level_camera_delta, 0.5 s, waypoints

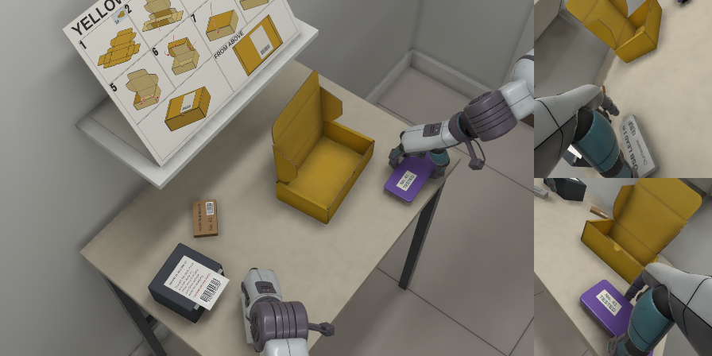R 281 1309 827, 0 100 0, -94 0 34, 48, tips 21 12 153, 22 105 155, 9 56 78. L -91 1293 481, -27 96 -4, 15 0 -99, 85, tips 21 14 152, 21 -129 153, 8 -54 93. Base. Camera 1338, -4 85 53, 100 5 0

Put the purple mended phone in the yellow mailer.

R476440496500500500485t502520498i502481499m500500500 L500500500500500500499t500500500i500500501m500500500 B500500500
